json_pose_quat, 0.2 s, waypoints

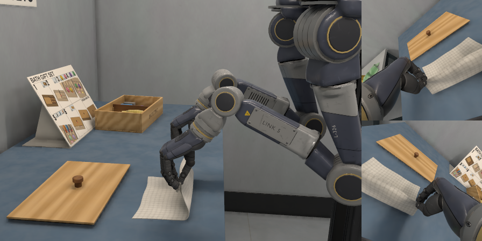R 376 -110 100, 0 5 -100, 100 2 0, 0, tips 16 33 123, 21 46 124, 6 48 126, -13 47 122, -28 49 109. L 371 108 99, 0 -5 -100, -100 -2 0, 0, tips 15 -39 123, 22 -49 125, 6 -46 125, -13 -47 122, -27 -49 109. Base. Camera 286 958 475, 9 -96 -26, -100 -10 2
{"right": {"position": [0.376, -0.110, 0.100], "rotation": [0.018, -0.700, -0.713, -0.017], "gripper": 0.000, "thumb": [0.016, 0.033, 0.123], "index": [0.021, 0.046, 0.124], "middle": [0.006, 0.048, 0.126], "ring": [-0.013, 0.047, 0.122], "little": [-0.028, 0.049, 0.109]}, "left": {"position": [0.371, 0.108, 0.099], "rotation": [0.017, 0.715, -0.699, 0.016], "gripper": 0.000, "thumb": [0.015, -0.039, 0.123], "index": [0.022, -0.049, 0.125], "middle": [0.006, -0.046, 0.125], "ring": [-0.013, -0.047, 0.122], "little": [-0.027, -0.049, 0.109]}, "base": [0.000, 0.000, 0.000]}

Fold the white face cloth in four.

{"right": {"position": [0.399, -0.109, 0.094], "rotation": [0.017, -0.700, -0.714, -0.018], "thumb": [0.019, 0.064, 0.109], "index": [0.018, 0.028, 0.115], "middle": [0.005, 0.037, 0.119], "ring": [-0.013, 0.048, 0.122], "little": [-0.028, 0.050, 0.109]}, "left": {"position": [0.394, 0.110, 0.093], "rotation": [0.017, 0.715, -0.699, 0.017], "thumb": [0.020, -0.067, 0.108], "index": [0.019, -0.029, 0.115], "middle": [0.005, -0.037, 0.120]}}
